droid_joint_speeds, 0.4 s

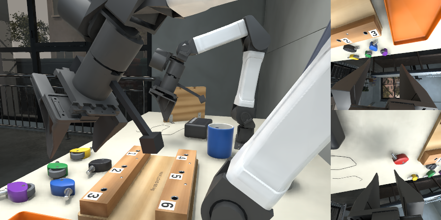R joints 21 -7 118 45 86 6, 333 -177 96, 35 22 -91, -29 95 11, 41. L joints 3 -31 129 42 89 -17, 321 295 141, 64 -5 -77, 28 94 17, 75. Camera 75 564 265, 33 -93 -18, -94 -34 1

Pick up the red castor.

[0.20, 0.21, -0.07, -0.06, -0.02, -0.42, 0.50, 0.00, 0.00, 0.00, 0.00, 0.00, 0.00, 0.00]
